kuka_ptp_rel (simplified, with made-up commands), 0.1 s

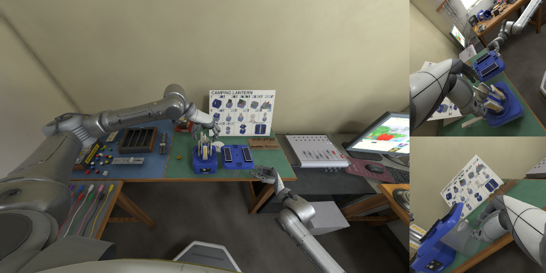R joints -10 36 -29 112 15 -3 92, 516 -183 72, 33 92 -21, 94 -34 0, 4, tips 16 36 134, 17 65 136, 7 47 80, -11 44 72. L joints 57 51 -53 120 79 -63 -4, 565 70 223, 1 0 -100, -20 98 0, 70, tips 12 -8 134, 26 -94 135, 7 -94 135, -11 -43 71. Torso joints 786. Base. Head 8 46. Camera 134 11 684, 69 10 -72, 14 -99 0

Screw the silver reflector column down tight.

R: GRIP(3.6)
L: PTP_REL {A1 -0.08, A2 -0.08, A3 -0.05, A4 0.54, A5 -1.32, A6 -0.18, A7 2.91}
L: GRIP(59.2)
L: SET_thumb({thumb_x 0.0, thumb_y -4.0, thumb_z 0.0})
L: SET_index({index_x 0.0, index_y 4.0, index_z 0.0})
L: SET_middle({middle_x 0.0, middle_y 3.0, middle_z 0.0})
